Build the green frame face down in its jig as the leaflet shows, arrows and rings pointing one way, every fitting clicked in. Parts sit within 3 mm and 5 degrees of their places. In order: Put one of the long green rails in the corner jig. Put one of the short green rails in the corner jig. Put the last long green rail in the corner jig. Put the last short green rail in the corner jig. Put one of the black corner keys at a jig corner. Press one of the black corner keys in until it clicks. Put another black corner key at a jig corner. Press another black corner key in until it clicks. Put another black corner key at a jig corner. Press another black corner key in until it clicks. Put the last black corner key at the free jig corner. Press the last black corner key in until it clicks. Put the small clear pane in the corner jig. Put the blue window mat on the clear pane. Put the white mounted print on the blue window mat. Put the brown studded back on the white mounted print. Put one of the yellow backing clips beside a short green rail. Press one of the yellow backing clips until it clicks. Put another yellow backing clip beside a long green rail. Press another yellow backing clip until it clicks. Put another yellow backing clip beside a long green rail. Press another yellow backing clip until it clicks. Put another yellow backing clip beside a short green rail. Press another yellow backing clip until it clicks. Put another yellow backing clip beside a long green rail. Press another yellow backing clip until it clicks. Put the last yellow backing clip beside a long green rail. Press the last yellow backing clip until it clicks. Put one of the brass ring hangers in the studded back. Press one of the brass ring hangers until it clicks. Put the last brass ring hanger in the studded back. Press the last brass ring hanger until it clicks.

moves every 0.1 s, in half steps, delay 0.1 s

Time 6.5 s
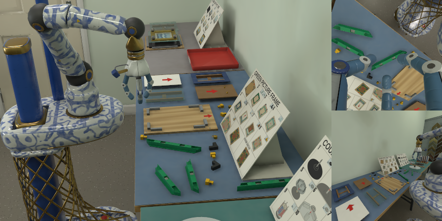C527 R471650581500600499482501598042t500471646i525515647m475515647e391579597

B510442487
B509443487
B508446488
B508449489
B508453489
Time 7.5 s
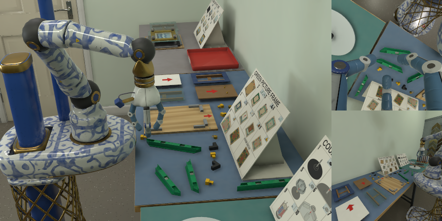C527 R483650524500600500490500600042t500471646i525515647m475515647e404579545

B503484496
B501490498
hold
hold
hold
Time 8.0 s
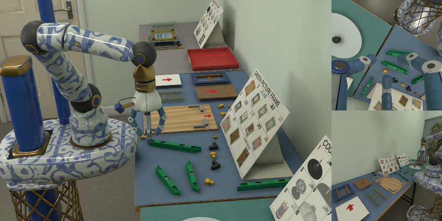C527 R483650518500600500491500600042t500471646i525515647m475515647e405579538

hold
hold
hold
hold
R502494499499500498500
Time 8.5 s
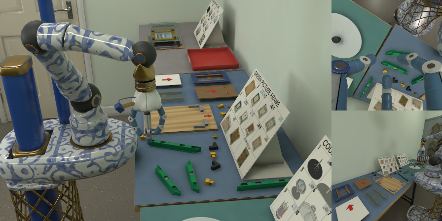C527 R484650518500600499491501600042t500471646i525515647m475515647e405579538

R505482502496500495500e497490516
R511468507493502492500e498480535
R519454510489502489500e498472552
R527444515484500487500e504468567
R536440523482500485500e512464583
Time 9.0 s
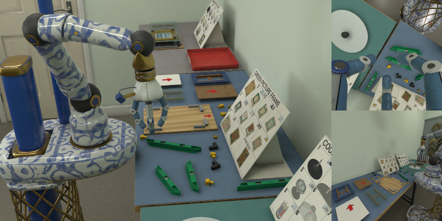C527 R487642519507599493492508599042t500471646i525515647m475515647e405575545

R548446531482498485500e526462593
R561460537481496490500e543466593
R573480541483494494500e563472589
R584508541488492496500e582482582
R591540537492492501500e599492565
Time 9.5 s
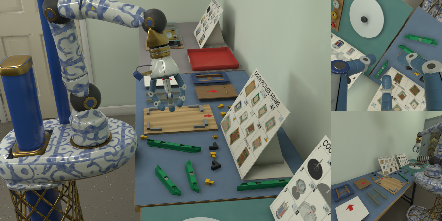C527 R504632528516596477490525596042t500471646i525515647m475515647e414566569

R592570530499492503500e610502544
R588596523506492504500e613512522
R575616517512494504500e609522495
R562624513518498504500e600530475
R550624509522500502500e590534460
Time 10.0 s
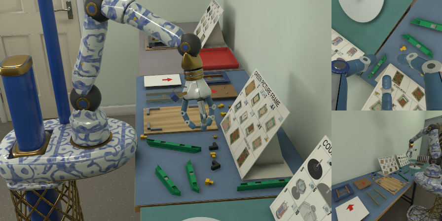C527 R528661535512598484483518597042t500471646i525515647m475515647e450569577

R541618508523502500500e574536451
R531604508523504498500e557536447
R520584507522506496500e541532450
R513560506518506496500e526524460
R508540505511504496500e515516471
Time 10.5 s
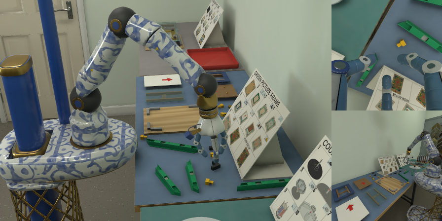C527 R535686538512599503487499599042t500471646i525515647m475515647e465577566

R505520502507502497500
hold
hold
hold
hold
hold
